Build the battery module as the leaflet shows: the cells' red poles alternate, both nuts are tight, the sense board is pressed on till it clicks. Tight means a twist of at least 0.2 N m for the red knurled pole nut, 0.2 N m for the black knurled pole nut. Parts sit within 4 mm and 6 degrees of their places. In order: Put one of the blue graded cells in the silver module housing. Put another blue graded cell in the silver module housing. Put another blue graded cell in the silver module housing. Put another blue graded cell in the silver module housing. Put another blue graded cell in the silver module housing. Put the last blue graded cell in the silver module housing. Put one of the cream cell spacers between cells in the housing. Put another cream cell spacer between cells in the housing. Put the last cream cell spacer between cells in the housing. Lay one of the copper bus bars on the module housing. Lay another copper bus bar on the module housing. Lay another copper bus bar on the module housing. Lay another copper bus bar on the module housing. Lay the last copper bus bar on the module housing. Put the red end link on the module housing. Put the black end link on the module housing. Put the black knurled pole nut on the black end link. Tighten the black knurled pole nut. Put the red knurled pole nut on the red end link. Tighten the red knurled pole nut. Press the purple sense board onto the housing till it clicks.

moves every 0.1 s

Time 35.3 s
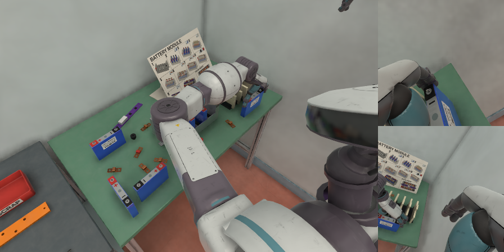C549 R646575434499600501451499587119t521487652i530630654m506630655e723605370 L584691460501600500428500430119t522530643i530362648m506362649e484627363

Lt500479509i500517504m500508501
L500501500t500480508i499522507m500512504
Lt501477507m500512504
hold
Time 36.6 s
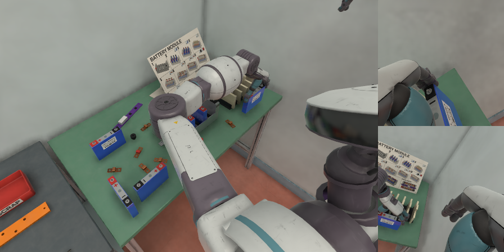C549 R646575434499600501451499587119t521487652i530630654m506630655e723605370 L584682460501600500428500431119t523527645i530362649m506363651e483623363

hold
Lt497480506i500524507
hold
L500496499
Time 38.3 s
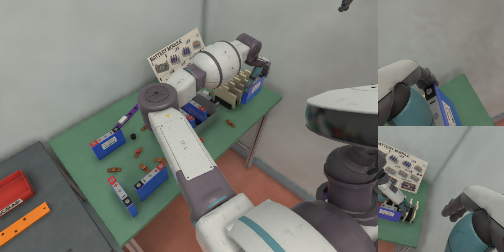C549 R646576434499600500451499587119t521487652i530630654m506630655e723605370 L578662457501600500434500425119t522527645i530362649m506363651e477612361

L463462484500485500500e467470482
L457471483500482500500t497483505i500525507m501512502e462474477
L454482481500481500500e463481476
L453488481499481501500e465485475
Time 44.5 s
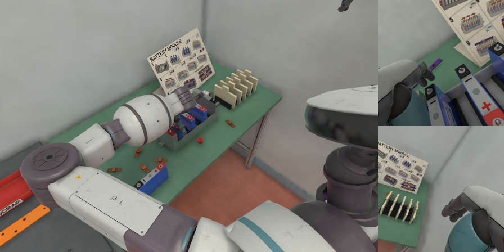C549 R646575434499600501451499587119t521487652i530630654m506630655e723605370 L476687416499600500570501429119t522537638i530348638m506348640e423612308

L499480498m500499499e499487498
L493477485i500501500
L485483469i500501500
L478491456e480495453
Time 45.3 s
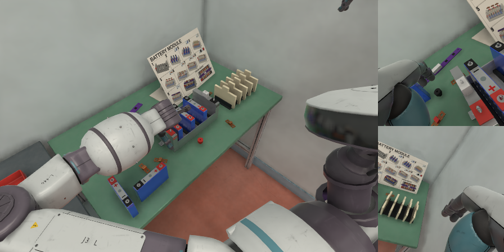C549 R646575434499600501451499587119t521487652i530630654m506630655e723605370 L462679387499600501569501428119t522537638i530349638m506348639e412607278

L476501451e491502439
L476500451499501499500e494501437
L476501451e498500438
L476501451499501500500
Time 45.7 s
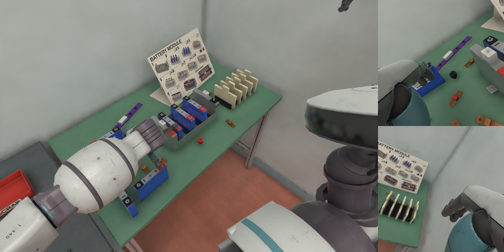C549 R646576434499600501451499587119t521487652i530630654m506630655e723606370 L452679367500600501568501427119t522537638i530349638m506348639e410608252

L476500452499501500500
L476500451
L476500451
L476500452499501499500
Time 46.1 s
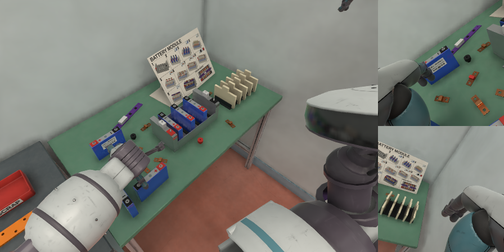C549 R646575434499600501451499587119t521487652i530630654m506630655e723605370 L442679346500600500567500426119t522537638i530349638m506348639e413609224

L477500455
L482500464
L487501474
L493501486
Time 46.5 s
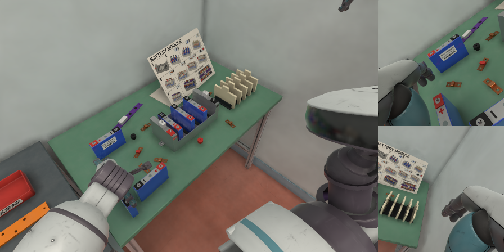C549 R646575433499600501451499587119t521487652i530630654m506630655e723605370 L436679333500600500567500425119t522537638i530349638m506348639e421610203

hold
hold
hold
hold
hold
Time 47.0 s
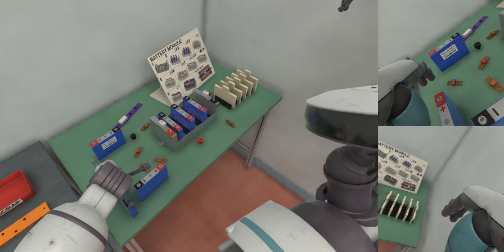C549 R646575434499600501451499587119t521487652i530630654m506630655e723605370 L435679332500600499567499425119t522537638i530349638m506348639e422610201

L499508501
L499516502
L499523502
L499524501
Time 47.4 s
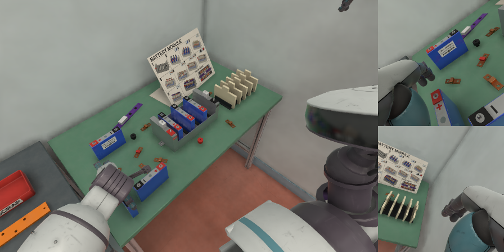C549 R646575434499600501451499587119t521487652i530630654m506630655e723605370 L435685333501600499567499425119t522537638i530349638m506348639e421611203

L500520501
L500514500
L500507500
hold
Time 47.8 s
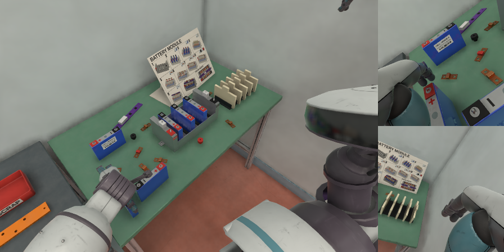C549 R646575434499600501451499587119t521487652i530630654m506630655e723605370 L435691333500600499567499426119t522537638i530349638m506348639e420612204

hold
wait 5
Lt500496502i500502503m500503503
Lt500492504i500506505m500507506
Lt500489506i500509507m500509507
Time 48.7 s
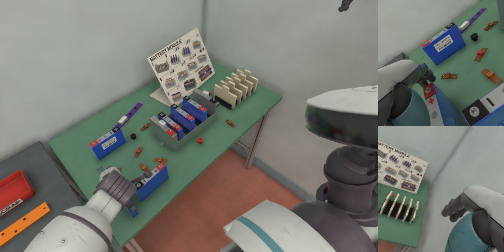C549 R646575434499600501451499587119t521487652i530630654m506630655e723605370 L435691333501600499567499425119t522533640i530353642m506353643e420612204

Lt500491506i500511508m500510508
Lt500504498i500511507m500511507
L499501501i500502501m500511506
Lt499500500i500504501m500500499
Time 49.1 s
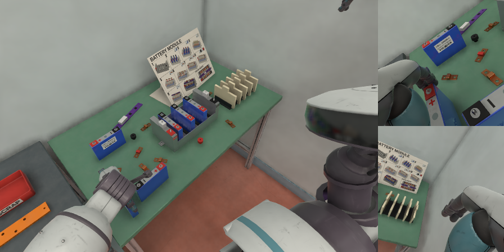C549 R646575434499600501451499587119t521487652i530630654m506630655e723605370 L435691333500600500567500425119t522535640i530360647m506363651e420612204

L500502500500500500500t500488506i500509503m500502499
Lt500478509i499516505m500506499
Lt501479508i499517505m500509501
L500500500t500479507i499522507m500514503
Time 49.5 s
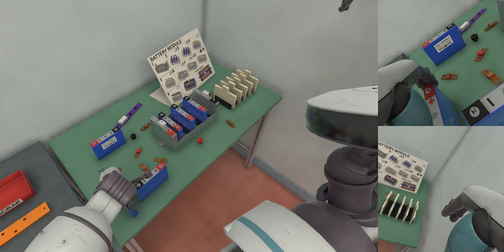C549 R646575434499600501451499587119t521487652i530630654m506630655e723605370 L435691333500600500567500425119t522527644i530362648m506362649e420612204

Lt500478507m500514504
hold
hold
hold
hold
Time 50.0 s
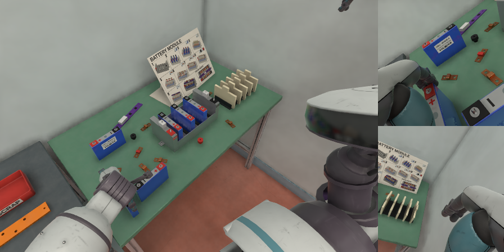C549 R646575434499600501451499587119t521487652i530630654m506630655e723605370 L435691333500600500567500425119t522527645i530362649m506363651e421612204

L500493500t499479506
L500484500
L500477500
L501475500t497480506i500523507m500514502
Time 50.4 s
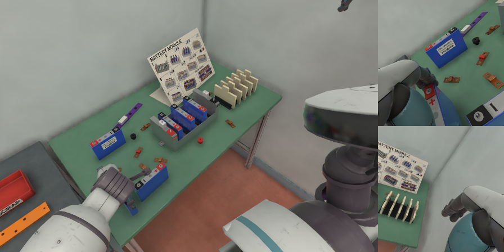C549 R645575434500600501451499587119t521487652i530630654m506630655e723605370 L435685333500600500567500425119t523527645i530362649m506363651e421611203

L501480500
hold
hold
hold
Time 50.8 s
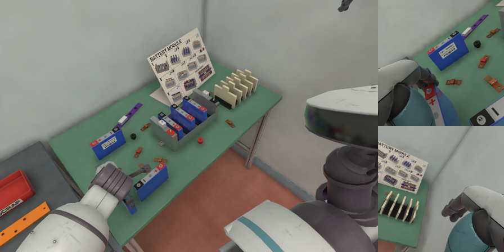C549 R646575434499600501451499587119t521487652i530630654m506630655e723605370 L435682333500600500567500425119t522527645i530362649m506363651e421611202

Lt497481505
L501495500
L501487500
L501477501
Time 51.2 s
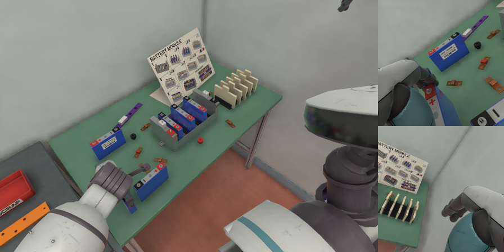C549 R646575434499600501451499587119t521487652i530630654m506630655e723605370 L435680333500600500567500426119t522527645i530361649m506363651e421611202

L502466504
L505459508
L510454516t497483505m501515502
L514454524
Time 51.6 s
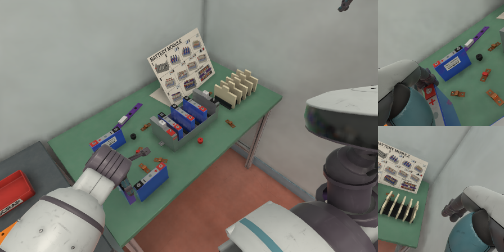C549 R646575434500600501451499587119t521487652i530630654m506630655e723605370 L437664338500600500567500426119t522527645i531361649m506363651e420609206

L518459533
L522468540
L525478545500499500500e483478563
L526485547e487474566
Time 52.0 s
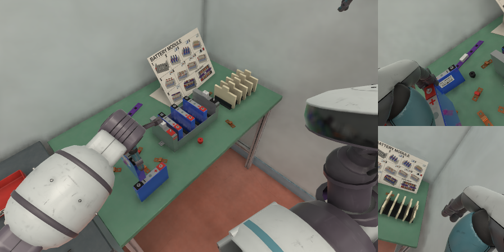C549 R645575434500600501451499587119t521487652i530630654m506630655e723605370 L446653354501600500567499426119t522527645i531362649m507363651e413604227

L526487548t497484505i499524507e491478565
L527492547e495488566
L527491548501499501500e499488566
L527492548e502488564
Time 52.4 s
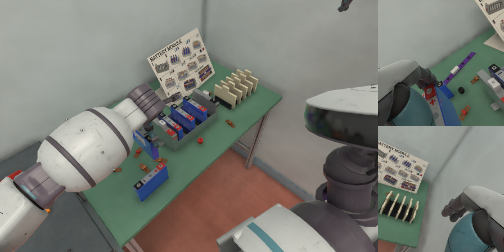C549 R646575434500600501451499587119t521487652i530630654m506630655e723605370 L457650374500600500568500427119t522527645i531362649m506364651e410597255

L527491548e506489562
L527492548501500500500e509490559
L527492548e512493558
L527492547501499500500t497485504i498524506e515492557
